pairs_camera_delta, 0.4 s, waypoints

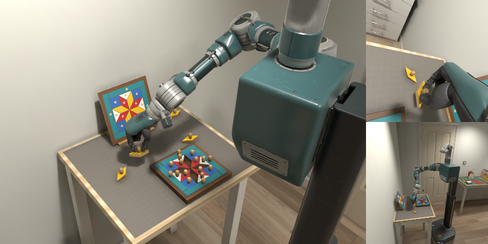R -147 87 1259, -4 79 61, -99 3 -11, 3, tips 15 33 125, 16 57 126, 6 45 65, -10 41 57, -21 41 52. Camera 923, 3 -80 -61

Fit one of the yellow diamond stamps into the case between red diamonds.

position x=+109 y=+19 z=-15 rotation rx=-0.1 ry=-0.1 rz=-0.2 grip=-3 thumb thumb_x=+1 thumb_y=+9 thumb_z=-3 index index_x=+2 index_y=-9 index_z=-4 middle middle_x=+0 middle_y=+0 middle_z=+0 ring ring_x=+0 ring_y=+0 ring_z=+1 little little_x=+1 little_y=+0 little_z=+0
